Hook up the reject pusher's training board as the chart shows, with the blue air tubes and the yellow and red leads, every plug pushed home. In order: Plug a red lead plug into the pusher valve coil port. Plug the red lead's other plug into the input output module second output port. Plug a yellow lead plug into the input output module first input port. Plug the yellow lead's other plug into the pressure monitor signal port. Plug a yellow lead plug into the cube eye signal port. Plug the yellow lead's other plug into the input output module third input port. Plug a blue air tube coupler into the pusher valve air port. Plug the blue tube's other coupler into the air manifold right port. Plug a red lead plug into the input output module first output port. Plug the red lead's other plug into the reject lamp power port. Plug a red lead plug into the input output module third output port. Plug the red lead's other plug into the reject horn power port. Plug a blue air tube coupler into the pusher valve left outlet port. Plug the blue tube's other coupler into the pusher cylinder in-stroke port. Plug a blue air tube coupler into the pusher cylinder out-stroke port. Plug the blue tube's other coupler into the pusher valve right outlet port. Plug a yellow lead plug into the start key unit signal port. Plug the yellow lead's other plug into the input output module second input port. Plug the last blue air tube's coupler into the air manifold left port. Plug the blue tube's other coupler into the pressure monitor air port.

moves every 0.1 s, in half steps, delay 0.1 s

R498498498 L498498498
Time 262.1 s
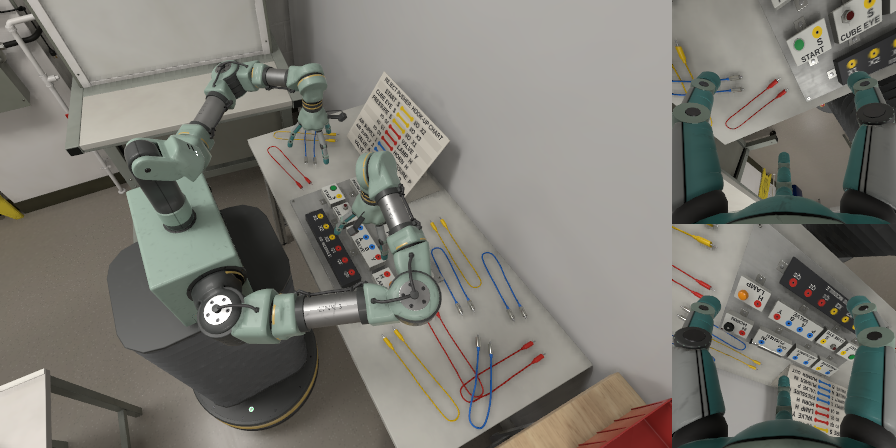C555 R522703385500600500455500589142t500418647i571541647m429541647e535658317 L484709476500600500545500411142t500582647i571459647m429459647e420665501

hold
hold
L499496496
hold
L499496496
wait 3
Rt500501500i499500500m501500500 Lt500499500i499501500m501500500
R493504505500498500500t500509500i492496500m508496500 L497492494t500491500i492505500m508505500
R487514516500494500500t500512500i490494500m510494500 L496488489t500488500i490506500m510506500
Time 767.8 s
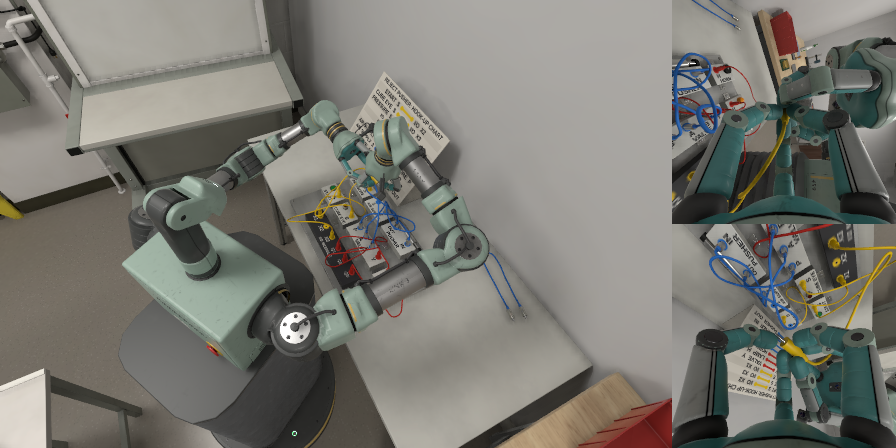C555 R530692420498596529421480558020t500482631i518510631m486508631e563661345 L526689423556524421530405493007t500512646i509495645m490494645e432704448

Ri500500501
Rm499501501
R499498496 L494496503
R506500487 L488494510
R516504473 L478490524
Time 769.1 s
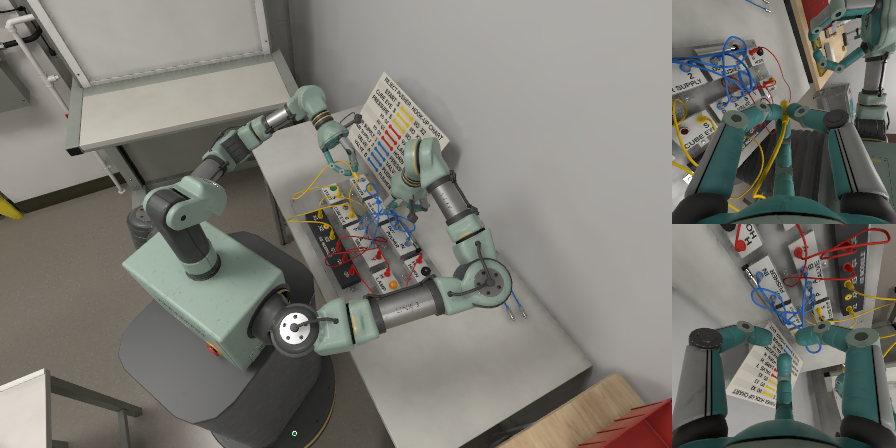C555 R546694401498597524414486549029t500477632i520511632m481511633e570661324 L512694432549552430531414459007t500512646i509495645m490494645e421692456

R564490436485470492500 L457550483576532517500t500475483i473517477m528519475
R562488437485470492500 L458554481574534520500e511436502
R560490437485470492500 L460558478573538522500t500475483e522444496
R559488439487468494500e500486476 L461562476567540525500e529446491
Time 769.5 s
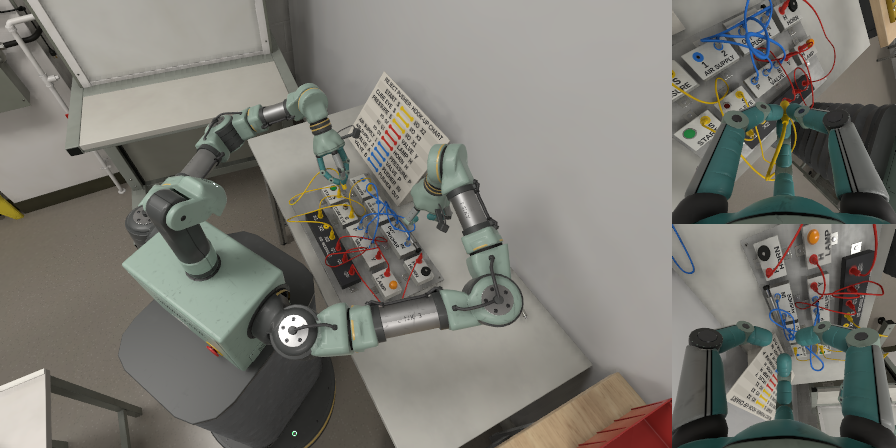C555 R558693390498599516406493534029t500477632i520511632m481511633e570658315 L504703431533582453527444421006t500512645i508495644m490494645e419681458

R561486441487468494500e496472466 L463564474564540528500
R561488441485466494500e495476468 L463574474558538529500
R559488441485466494500e493474473 L463584474551536528500t500479487i479514483m523517481
R552486449485470496500e493476481 L465588475541528524500t500482490i482512487m520516485
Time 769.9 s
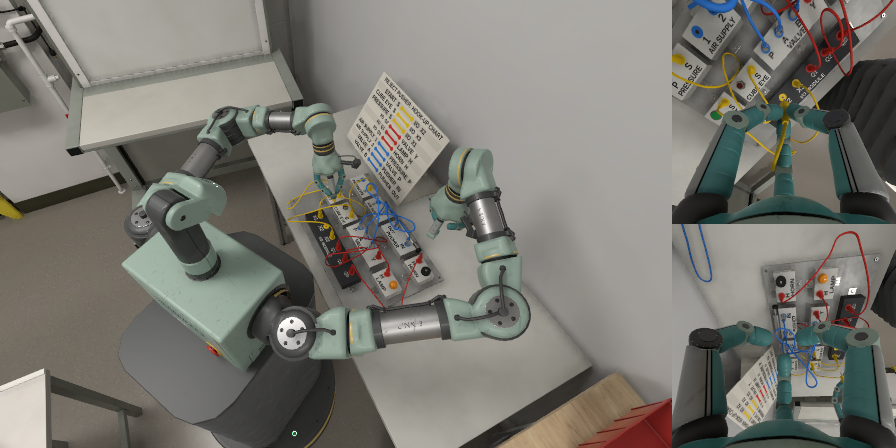C555 R568692380499600508401498516029t500477632i520511632m481511633e570655308 L498715428512598482512481403006t500512645i508495644m490494645e424672456

R540488459487476498500 L472592480525518514500
R526492473492484499500 L479584485512508508500
R512494486496490499500 L487568494t500481489
L493546497i482512487m519515485
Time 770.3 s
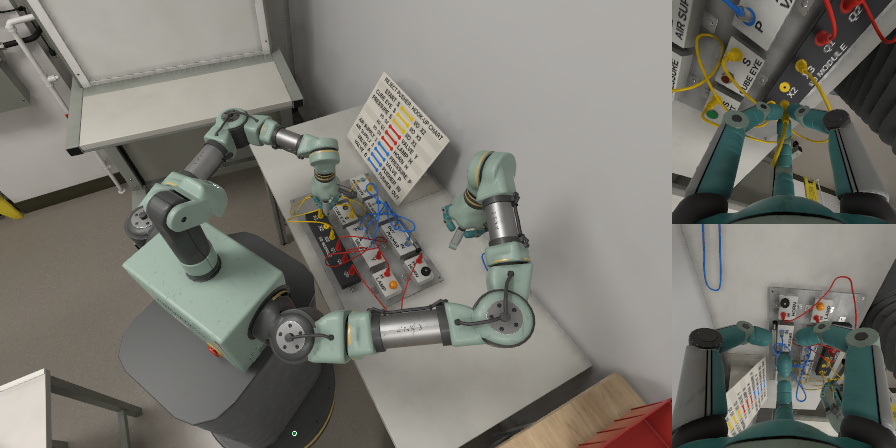C555 R576690372499600501400499501029t500477632i520511632m481511633e569651304 L493731425500600500500500400006t500512646i509495645m490494645e429674454

L496526499t500482489
Li483512488
Li483511488
L498498498
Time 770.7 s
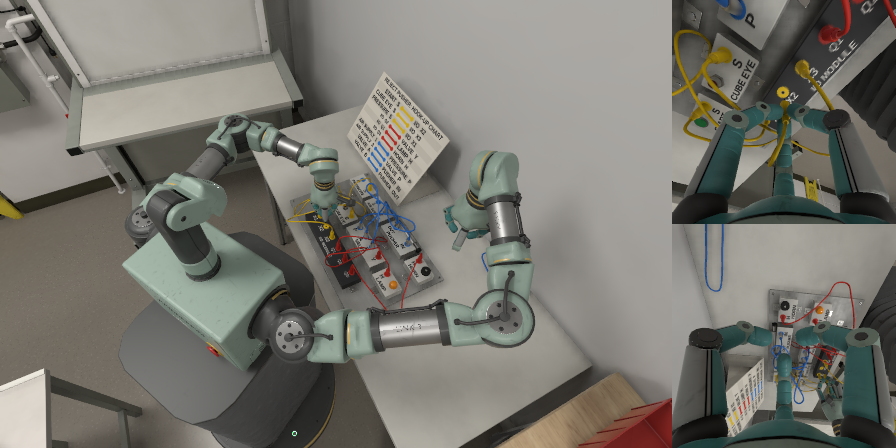C555 R577690371500600500400500499029t500477632i520511632m481511633e569651304 L493737425499600500500500400007t500512646i509495645m490495645e429678454

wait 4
R494496501
hold
hold
hold
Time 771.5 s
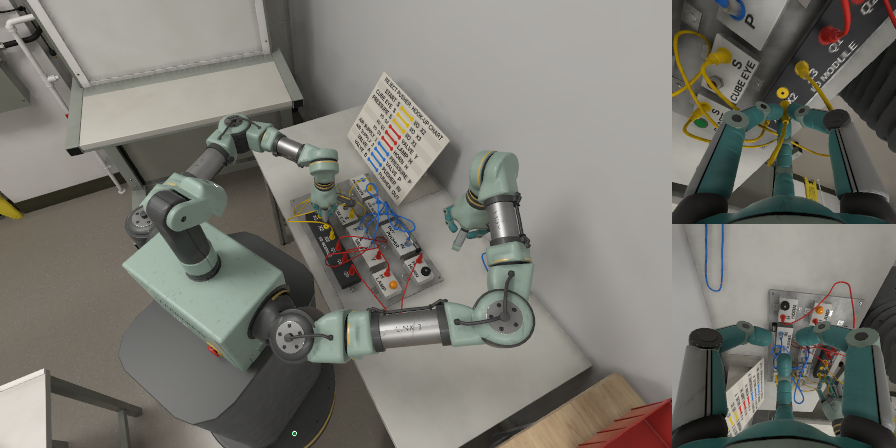C555 R577690371500600500400500499029t500477632i520511632m481511633e569651304 L493737424500600500500500400007t500512646i509495645m490495645e429678454

hold
L500504500500502502500
L500512502501502504500
L502520502501500506500
L502524502501500506500
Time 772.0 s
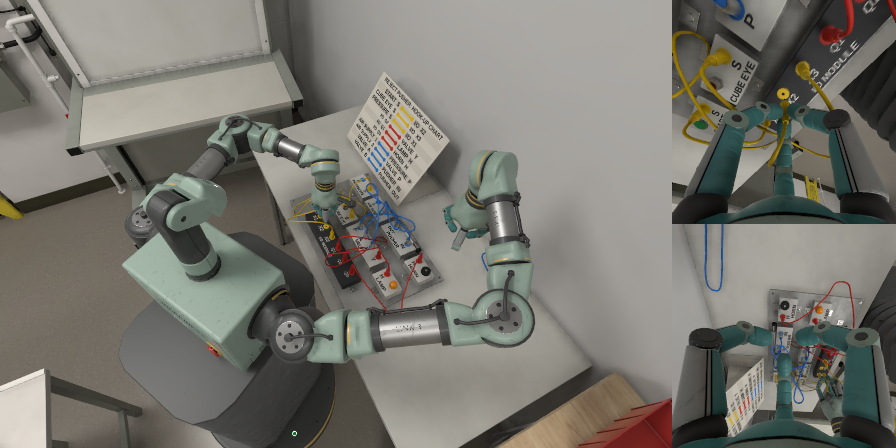C555 R577690371500600500400500499029t500477632i520511632m481511633e569651304 L493738425498600500499500400007t500512646i509495645m490495645e429678454

L500522500
L498516500t500482490i480511486m521512485
L496512501
L494510501
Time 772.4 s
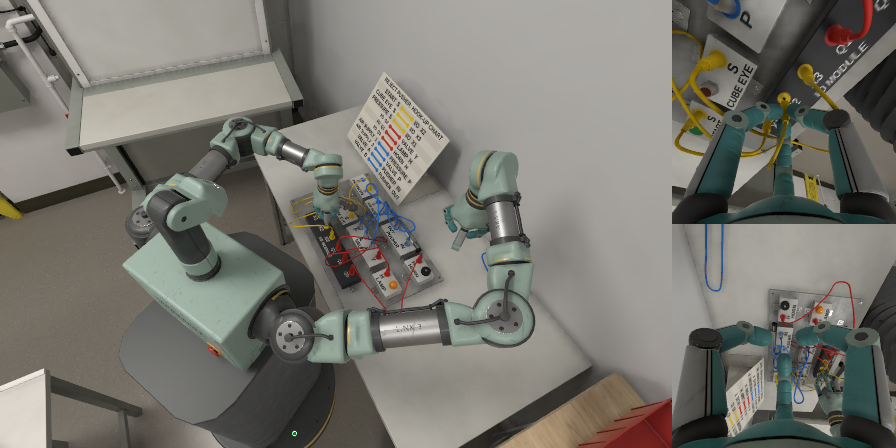C555 R577690371500600500400500499029t500477632i520511632m481511633e569651304 L493742425496600500499500400007t500512646i509495645m490494645e431680453

L494508501
L494508501
L496506501
L498508500
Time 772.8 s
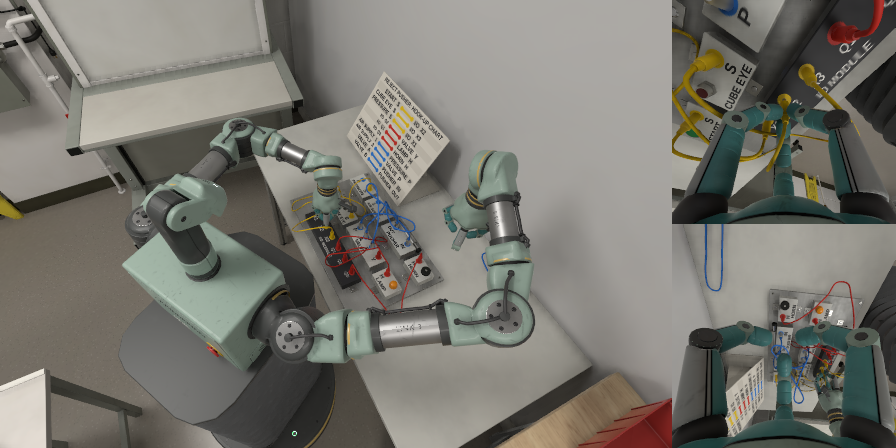C555 R577690371500600500400500499029t500477632i520511632m481511633e569651304 L493744425496600500499500400006t500512646i509495645m491494645e431681453

Lt500480488i478513483m523514482
Lt500478486i475514480m526516479
Lt500475484i473516477m528517476
Li472516476
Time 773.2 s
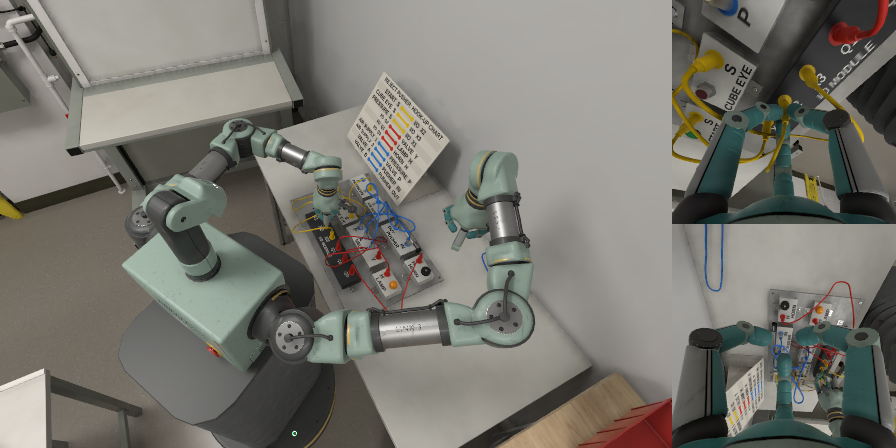C555 R577690371500600500400500499029t500477632i520511632m481511633e569651304 L493744425496600500499500400006t500512645i508495644m491493645e431682453

Lt500475484m529518475
hold
L498506498
L498510498
L498516498
L496518501
L496522499
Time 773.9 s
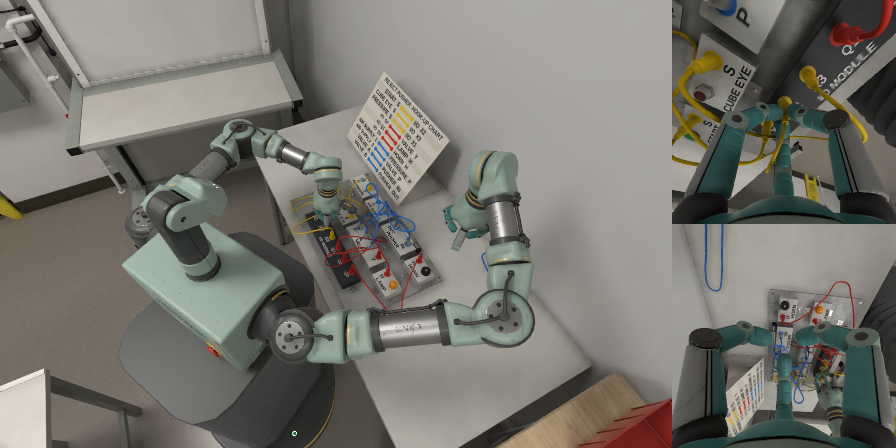C555 R577690371500600500400500499029t500477632i520511632m481511633e569651304 L493745425496600500499500400006t500512645i508495644m491493645e431682453

L496526501
R498498500 L496526501
hold
hold
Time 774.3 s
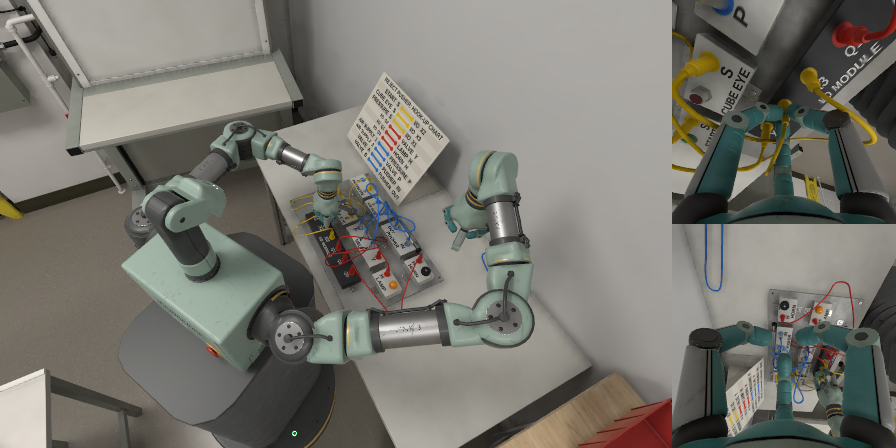C555 R577690371500600500400500499029t500477632i520511632m481511633e569651304 L493747425496600500499500400005t500512645i508495644m491493644e431683453

hold
L496508501
L496500501
L496498501t500483489i480512485m521514484
Lt500498497i497502497m504504496
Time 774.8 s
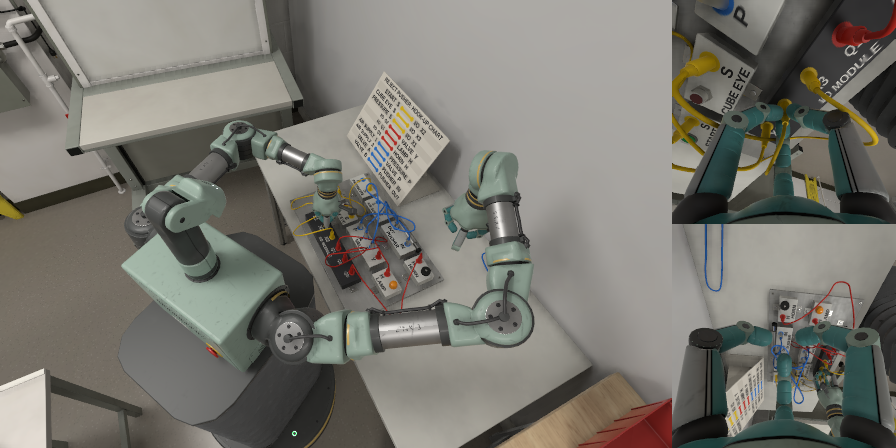C555 R577690371500600500400500499029t500477632i520511632m481511633e569651304 L493747425496600500499500400006t500512645i508495644m491493645e431683453

Lt500509501i510495502m491496501
Lt500510502i512493503m489495502
Lt500510502i512493503m489494503
Lt500504501i505497502m495497502
